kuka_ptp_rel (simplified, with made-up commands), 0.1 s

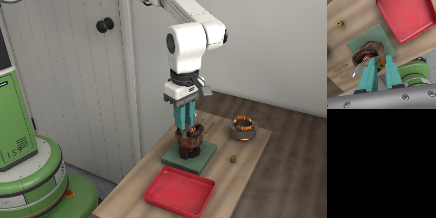R joints -70 83 101 93 -82 -80 163, 771 177 166, 0 0 -100, -13 -99 0, 19. Torso joints 527. Camera 1235 -386 677, -58 61 -54, 74 68 -3

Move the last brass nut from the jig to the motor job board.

GRIP(1.3)
